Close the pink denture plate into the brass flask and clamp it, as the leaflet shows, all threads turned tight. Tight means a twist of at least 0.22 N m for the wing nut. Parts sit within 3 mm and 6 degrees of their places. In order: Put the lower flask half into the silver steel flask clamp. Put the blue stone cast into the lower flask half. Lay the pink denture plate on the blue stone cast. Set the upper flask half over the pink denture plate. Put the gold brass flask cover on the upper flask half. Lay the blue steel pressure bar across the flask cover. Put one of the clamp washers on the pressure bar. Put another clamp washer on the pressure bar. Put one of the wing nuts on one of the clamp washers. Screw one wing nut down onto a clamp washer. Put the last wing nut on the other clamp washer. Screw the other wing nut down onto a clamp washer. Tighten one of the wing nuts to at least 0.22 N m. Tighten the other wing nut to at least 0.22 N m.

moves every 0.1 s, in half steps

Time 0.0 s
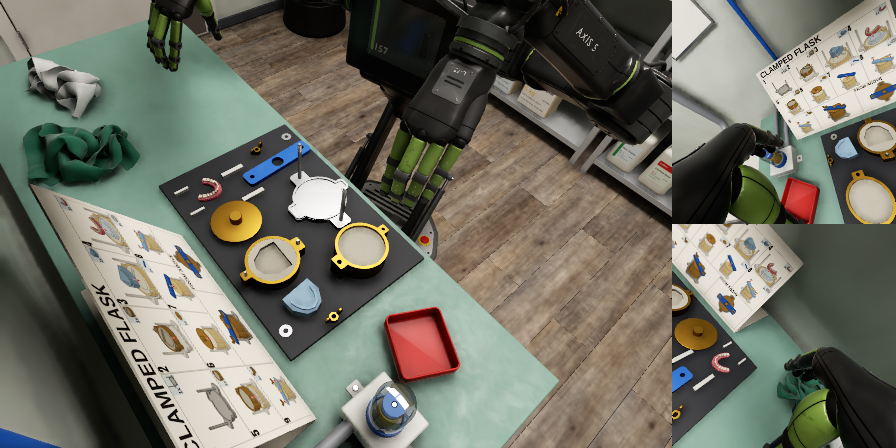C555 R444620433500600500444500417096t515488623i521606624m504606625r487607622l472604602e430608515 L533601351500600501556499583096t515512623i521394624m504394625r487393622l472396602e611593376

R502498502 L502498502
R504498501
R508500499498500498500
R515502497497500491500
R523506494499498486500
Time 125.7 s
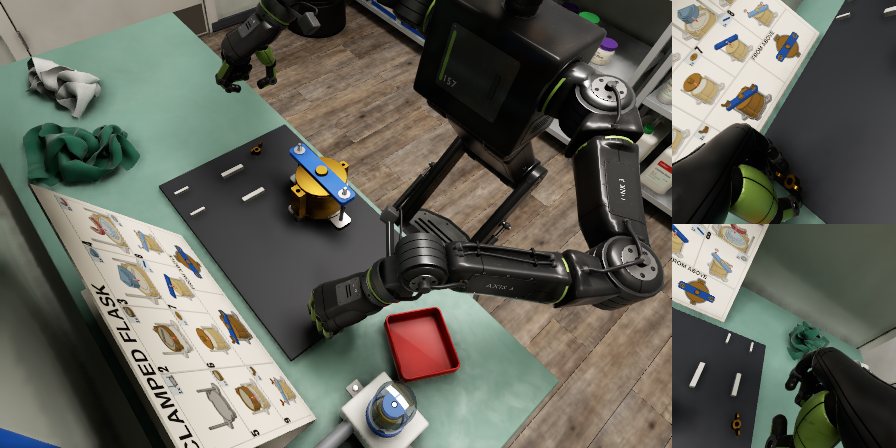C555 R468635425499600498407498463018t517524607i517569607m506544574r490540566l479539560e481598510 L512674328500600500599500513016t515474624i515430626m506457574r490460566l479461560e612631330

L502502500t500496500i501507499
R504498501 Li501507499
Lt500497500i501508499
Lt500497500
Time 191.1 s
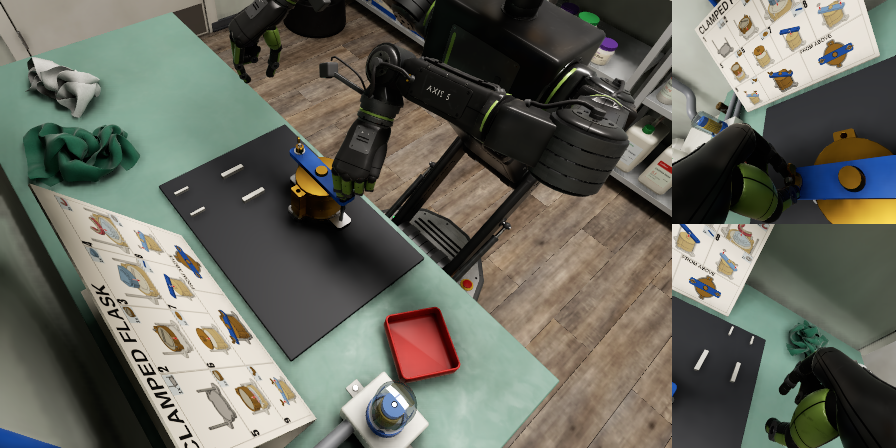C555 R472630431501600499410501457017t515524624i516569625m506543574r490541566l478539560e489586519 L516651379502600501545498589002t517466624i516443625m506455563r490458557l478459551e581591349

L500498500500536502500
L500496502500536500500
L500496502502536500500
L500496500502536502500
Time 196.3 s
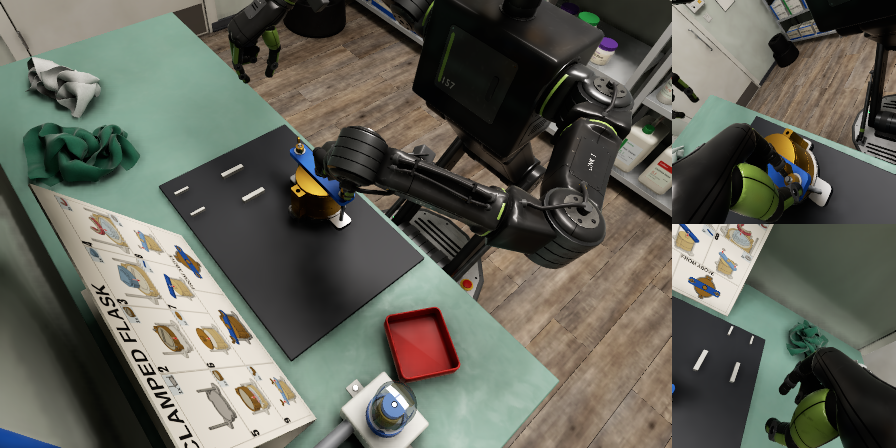C555 R471630431501600499410501457017t515524624i516569625m506543574r490541566l478539560e489586519 L515651379500600500515500401002t521465624i516442626m506455563r489457556l478458551e586617339

hold
R504496499
L504498499500500500500
Lt491471487i506533483
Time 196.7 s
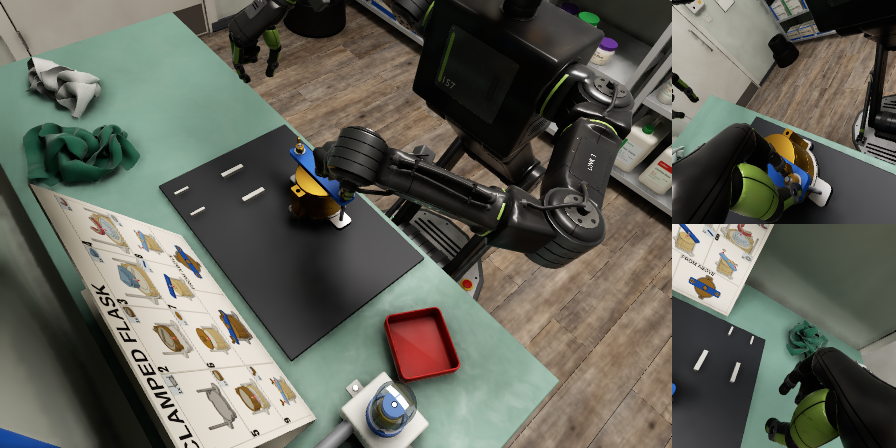C555 R472630431501600499410501457017t515524624i516569625m506543574r490541566l478539560e489586519 L515651379500600500515500401002t520466624i516442626m506455563r489457556l478458551e586617339

hold
hold
hold
L502498500500508500500t490471487
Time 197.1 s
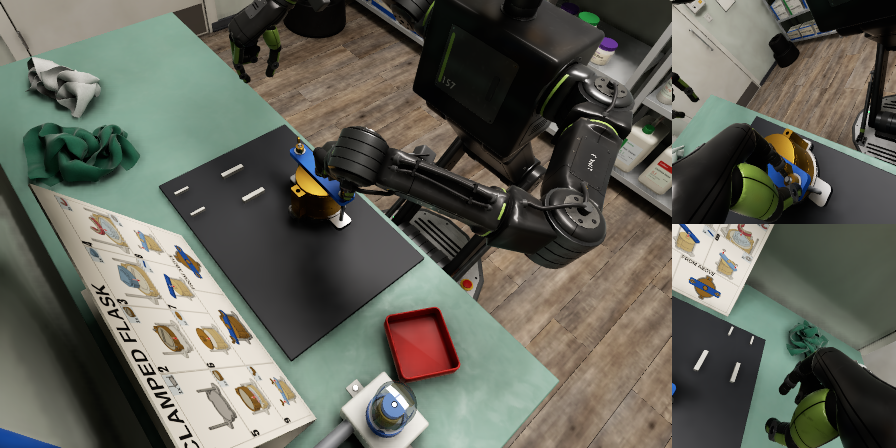C555 R472630431501600499410501457017t515524624i516569625m506543574r490541566l478539560e489586519 L515651379500600500515500401002t519465624i516441626m506455563r489457556l478458551e586617339

L502498500500516500500
L504498501500520500500
L504498501500520502500
L504498501500522502500t489471486i507535482
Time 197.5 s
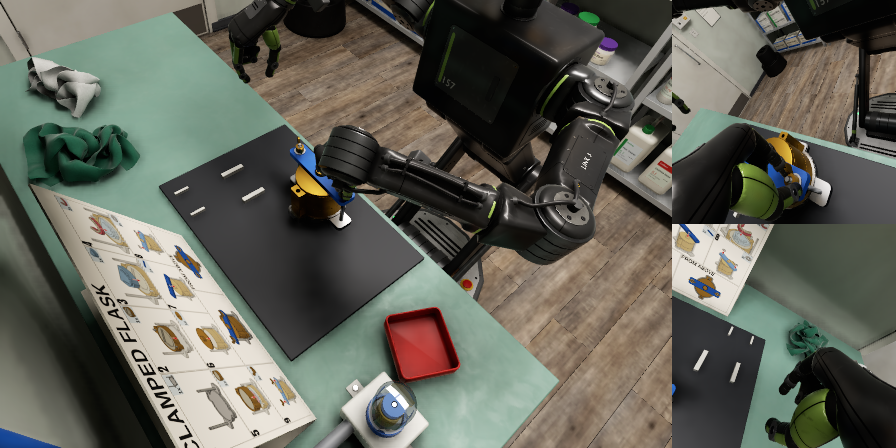C555 R472630431501600499410501457017t515524624i516569625m506543574r490541566l478539560e489586519 L515651379500600500504500400002t520465624i516441626m506455563r489457556l478458551e583617341

R504498501 L504498501500520500500
L504498499500512500500
L504498501500498500500t487471486i506535481
L504498501500496500500
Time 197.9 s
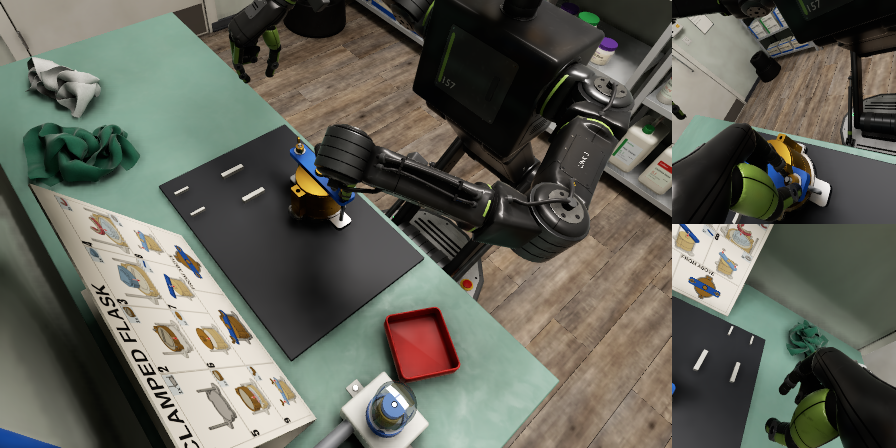C555 R472630431501600499410501457017t515524624i516569625m506543574r490541566l478539560e489586519 L515651380500600500498500400002t519465624i516442626m506455563r489457556l478458551e582617341

hold
L502498500
hold
Lt490474489i505531485
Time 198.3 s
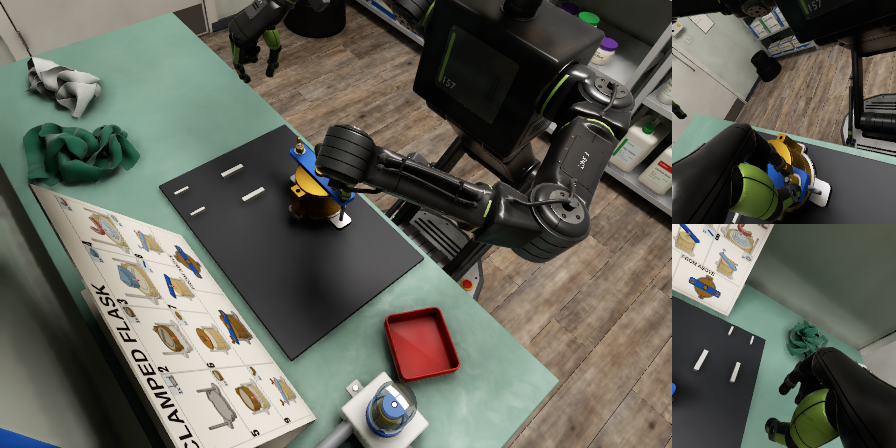C555 R472630431501600499410501457017t515524624i516569625m506543574r490541566l478539560e489586519 L515651380500600500499500400002t518466624i516442626m506455563r489457556l478458551e582617341

Lt495489496i502514495
Lt500501500i500499500
Lt500502500i500497500
Lt500504500i500495500
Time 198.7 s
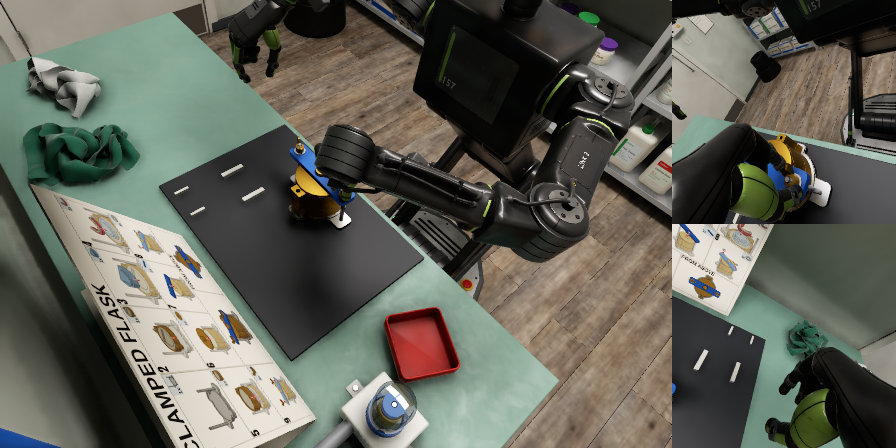C555 R472630431501600499410501457017t515524624i516569625m506543574r490541566l478539560e489586519 L515651380500600500498500400006t520468625i516439626m506455563r489457556l478458551e582617342

Lt497511500i499489499m500501504r500500503l501502502
Lt495512500i499489499r500501504l500501503
Lt494510499i499493499m500501508r500502507l501502505
Lt498501500i500499500m500501507
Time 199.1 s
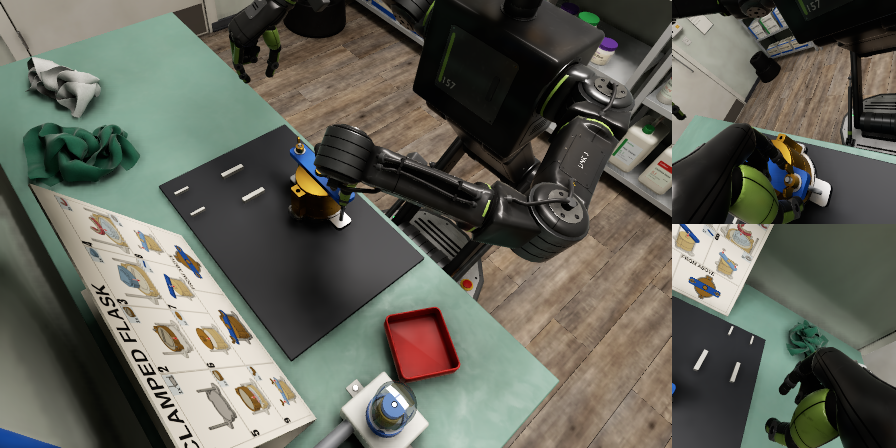C555 R472630431501600499410501457017t515524624i516569625m506543574r490541566l478539560e489586519 L515651380500600500498500400022t515480624i515429625m506457569r490459562l478460555e581617342

Lt500497500i500502500m500500506r500499503l500500502
Lm500500502r500500502l500500502
Lt500498500m500500502r500500502
Lm500500502r500501503
Lt500499500l501500501
Ll501500501
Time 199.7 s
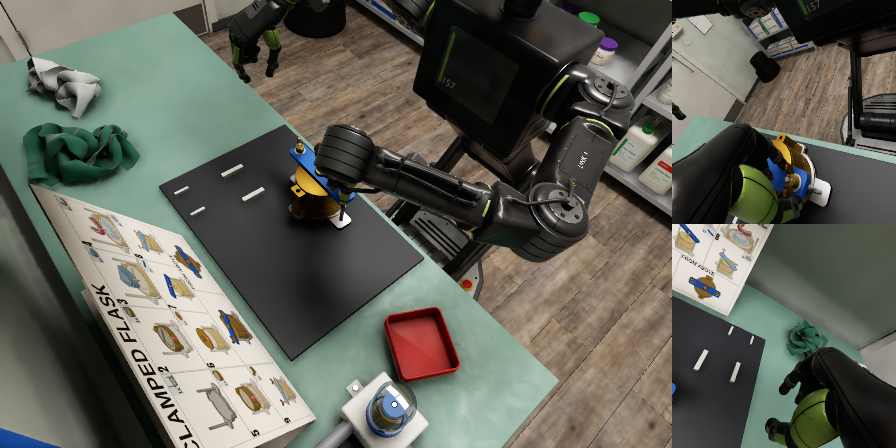C555 R472630431501600499410501457017t515524624i516569625m506543574r490541566l478539560e489586519 L515651380500600500498500400018t515476625i515430625m507457574r490460566l479460559e581617342

hold
Ll500501501
Lt500498500
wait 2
L504486499
L504470499500498500500t500503499i500497500
L509462496500488500500t500517499i500485500
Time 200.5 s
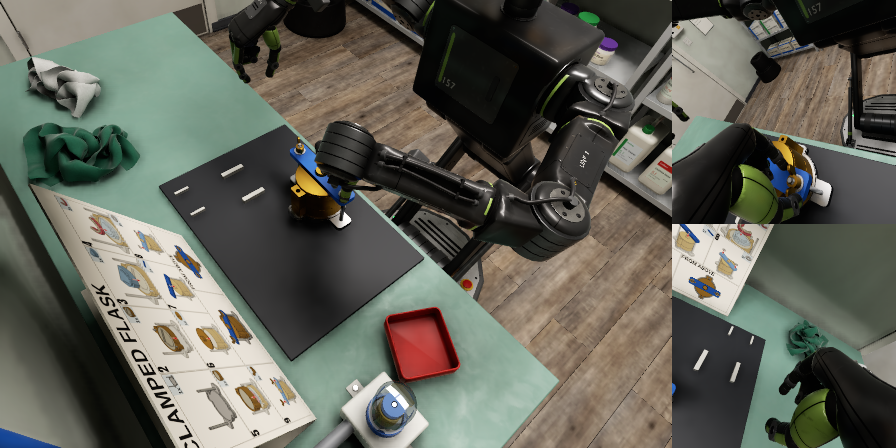C555 R472630431501600499410501457017t515524624i516569625m506543574r490541566l478539560e489586519 L515648379500600500498500400017t515476624i515430625m507457574r490460566l478461559e582616342

L514462490500474500500t500521500i500481500
L524466482500456502500t500516500
L529470475500440502500e571482464
L534470471500432500500e583474466
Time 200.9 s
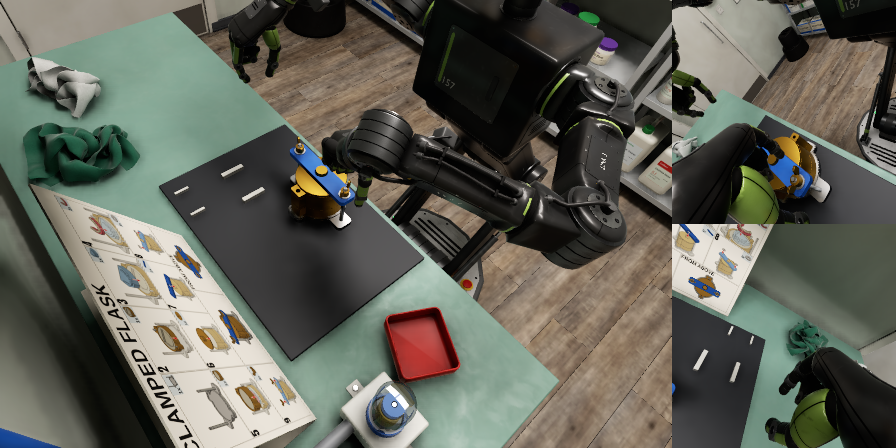C555 R472630431501600499410501457017t515524624i516569625m506543574r490541566l478539560e489586519 L519641376500600500529500404046t515495624i515411625m506457574r490460566l478461559e593613336

L534472471502430500500e584474472
L533474473502428500500
L533476473500428500500
L533478473500428500500
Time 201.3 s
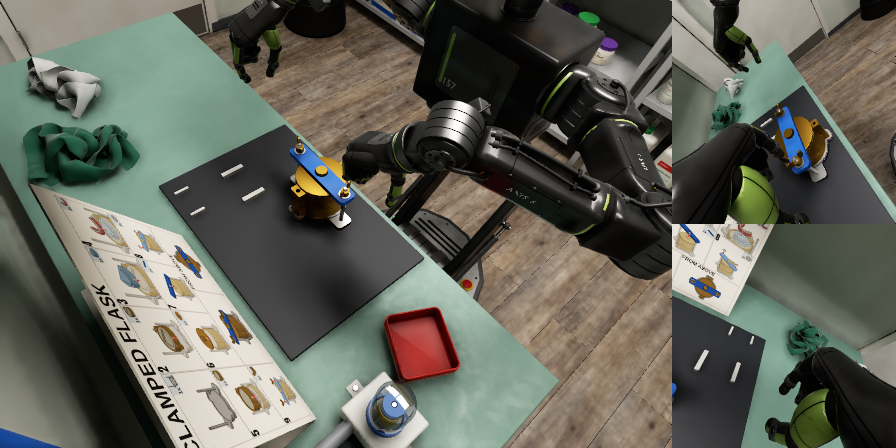C555 R472630431501600499410501457017t515524624i516569625m506543574r490541566l478539560e489586519 L525636370500600500569500428047t515496624i515411625m506457574r490460566l478461559e611607331

L533478473500428500500
L531480475500434500500
L529482477500440500500e546472504
L524486482500452500500
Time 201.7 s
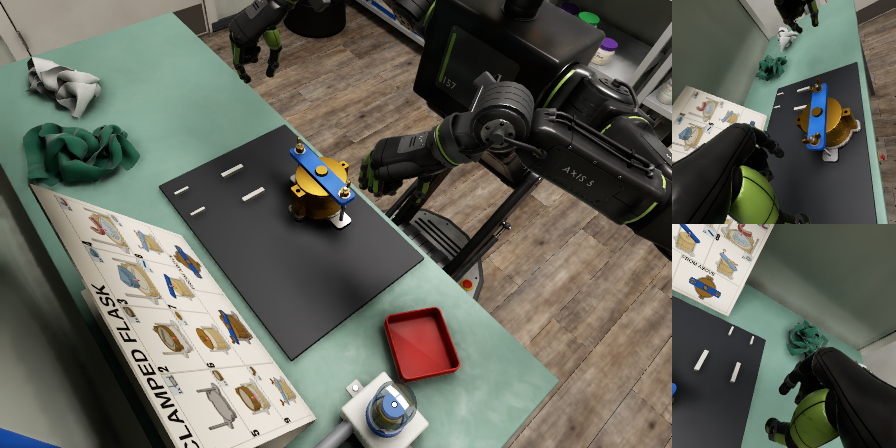C555 R472630431501600499410501457017t515524624i516569625m506543574r490541566l478539560e489586519 L532632364500600500597500477047t515496624i515411625m506457574r490460566l478461559e624602331

L516490489500466500500
L509496496500482500500
hold
L502498500
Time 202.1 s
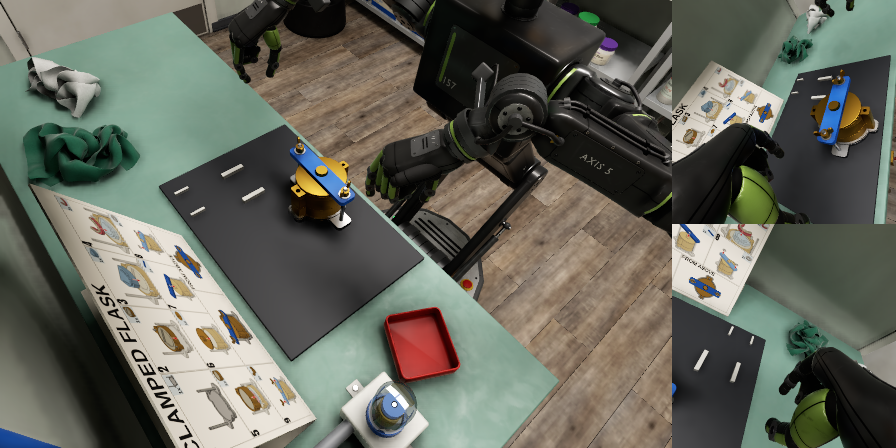C555 R472630431501600499410501457017t515524624i516569625m506543574r490541566l478539560e489586519 L534631362500600500600500494047t515496624i515411625m506457574r490460566l478461559e626600331

hold
hold
hold
hold
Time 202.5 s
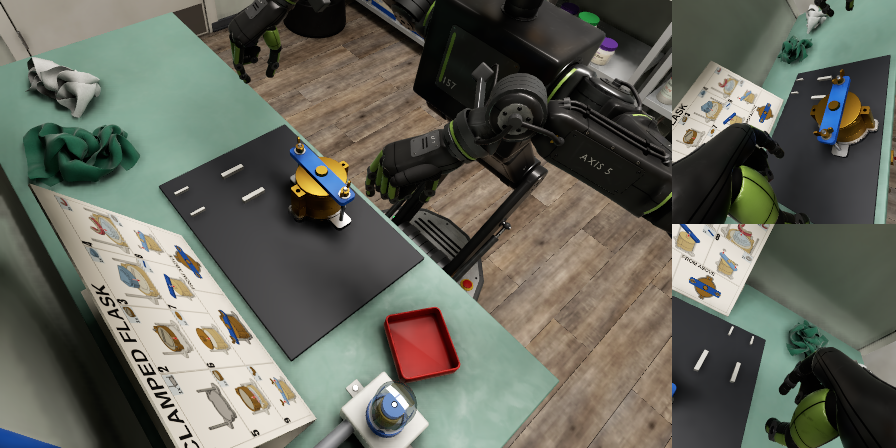C555 R472630431501600500410501457017t515524624i516569625m506543574r490541566l478539560e489586519 L534631362500600500600500493047t515496624i515411625m506457574r490460566l478461559e626600331

hold
hold
hold
hold
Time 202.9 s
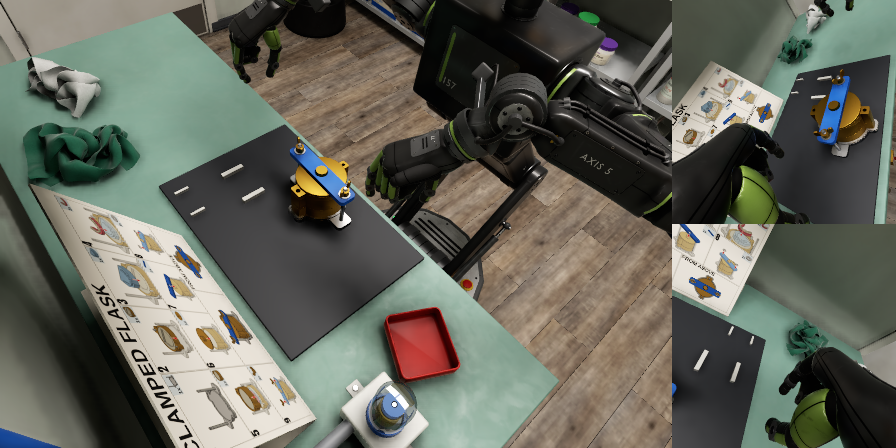C555 R472630431501600500410501457017t515524624i516569625m506543574r490541566l478539560e489586519 L534631362500600500600500493047t515496624i515411625m506457574r490460566l478461559e626600331

done
